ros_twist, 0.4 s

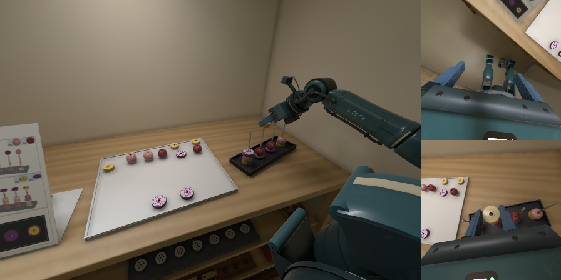R 409 -602 173, 70 -5 -71, -7 -100 0, 36. L 376 181 323, 0 0 -100, 0 -100 0, 110. Base. Head -41 31. Camera 98 -59 447, 65 -56 -51, -66 -76 0

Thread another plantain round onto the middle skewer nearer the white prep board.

right_twist: {linear: {x: 0.007, y: 0.000, z: -0.044}, angular: {x: 0.00, y: 0.00, z: 0.00}}
right_gripper: {position: 0.029}
left_twist: {linear: {x: 0.000, y: 0.000, z: 0.000}, angular: {x: 0.00, y: 0.00, z: 0.00}}
left_gripper: {position: 0.110}
cmd_vel: {linear: {x: 0.000, y: 0.000}, angular: {z: 0.000}}
head: {pan: 0.00, tilt: 0.00}
